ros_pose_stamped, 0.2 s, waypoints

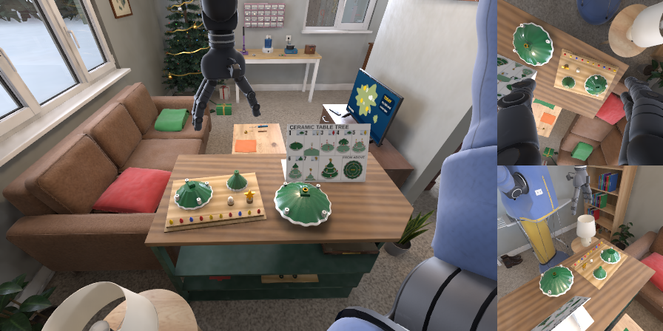R 668 -192 504, 0 0 -100, 0 100 0, 152, tips 0 -92 177, 15 90 178, -15 90 178. Camera 135 -38 785, 70 -29 -65, -38 -92 0
pose: {position: {x: 0.6678, y: -0.1915, z: 0.5036}, orientation: {x: 0.000, y: -1.000, z: -0.001, w: 0.001}}
gripper: {position: 0.1523}
thumb: {thumb_x: 0.0000, thumb_y: -0.0918, thumb_z: 0.1767}
index: {index_x: 0.0152, index_y: 0.0901, index_z: 0.1782}
middle: {middle_x: -0.0152, middle_y: 0.0901, middle_z: 0.1782}

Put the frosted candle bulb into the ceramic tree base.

pose: {position: {x: 0.6492, y: -0.2377, z: 0.5036}, orientation: {x: -0.008, y: -1.000, z: -0.001, w: 0.001}}
